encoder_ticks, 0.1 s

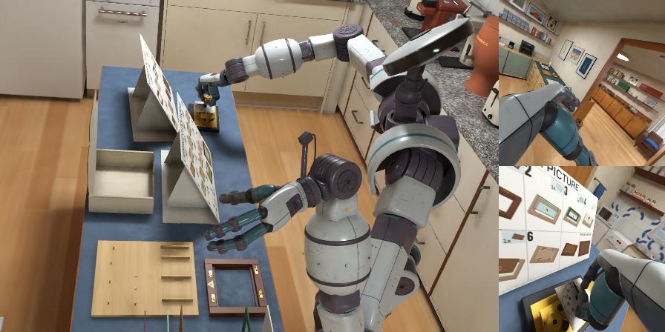R joints 86 75 -97 89 40 -52 82, 686 -668 88, 7 -5 -100, 73 -67 9, 0, tips 24 44 133, 27 71 135, 8 56 79. L joints 29 52 42 135 25 -104 91, 470 636 609, 90 3 -44, -2 -99 -11, 119, tips 21 14 152, 30 -130 154, 6 -130 154. Torso joints 551. Base. Camera 418 1549 1396, 1 -81 -58, -98 -12 15
3022,2905,941,3066,2507,1456,2981,0,24,44,133,27,71,135,8,56,79,2378,2640,2524,3584,2331,861,3079,119,21,14,152,30,-130,154,6,-130,154,551,0,0,2048

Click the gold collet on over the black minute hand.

3023,2905,941,3067,2507,1454,2981,0,26,60,125,30,55,125,8,56,79,2378,2640,2525,3584,2332,861,3079,119,21,13,152,30,-130,154,6,-130,154,551,0,0,2048
